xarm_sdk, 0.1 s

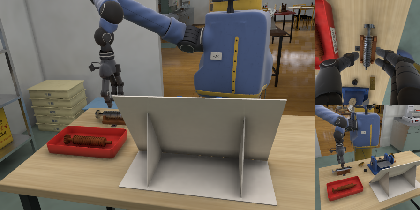R 748 -346 105, 0 0 -100, -98 -21 0, 46, tips 0 -35 177, 15 33 178, -15 34 178. Camera 1589 312 492, -82 -43 -38, -44 89 -7
arm.set_servo_cartesian([747.6, -345.5, 104.8, -179.8, 0.0, -77.9])
arm.set_gripper_position(259)
arm.move_thumb(0.0, -35.5, 176.8)
arm.move_index(15.2, 33.2, 177.7)
arm.move_middle(-15.2, 33.7, 177.9)

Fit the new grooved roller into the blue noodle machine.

arm.set_servo_cartesian([746.6, -341.8, 88.7, -179.6, 0.0, -77.8])
arm.set_gripper_position(261)
arm.move_thumb(0.0, -35.8, 176.7)
arm.move_index(15.2, 32.9, 177.6)
arm.move_middle(-15.2, 34.1, 177.8)
